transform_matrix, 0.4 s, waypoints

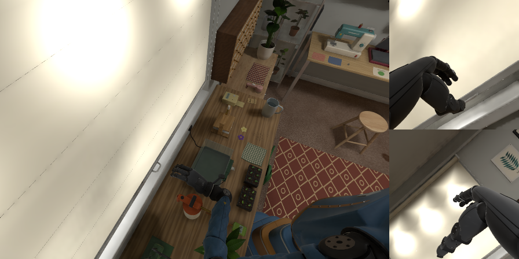R 383 -99 1861, -13 99 0, 94 12 31, 96, tips 17 -13 122, 29 106 124, 6 107 125, -18 107 121. L 478 536 1258, 62 61 -50, -36 -35 -87, 46, tips 17 -15 123, 26 -78 125, 6 -78 125, -15 -78 121. Camera 182 591 2075, 51 -21 -84, -35 -94 2
right matrix: -0.310 0.942 -0.126 0.383 -0.041 0.119 0.992 -0.099 0.950 0.312 0.001 1.861; gripper: 0.096; thumb: 0.017 -0.013 0.122; index: 0.029 0.106 0.124; middle: 0.006 0.107 0.125; ring: -0.018 0.107 0.121
left matrix: 0.700 -0.356 0.619 0.478 -0.714 -0.352 0.606 0.536 0.002 -0.866 -0.500 1.258; gripper: 0.046; thumb: 0.017 -0.015 0.123; index: 0.026 -0.078 0.125; middle: 0.006 -0.078 0.125; ring: -0.015 -0.078 0.121

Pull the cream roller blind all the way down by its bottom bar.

right matrix: -0.311 0.942 -0.126 0.383 -0.041 0.119 0.992 -0.099 0.950 0.313 0.001 1.861
left matrix: 0.702 -0.354 0.618 0.465 -0.712 -0.349 0.609 0.523 0.000 -0.868 -0.497 1.281; middle: 0.006 -0.079 0.125; ring: -0.015 -0.079 0.121
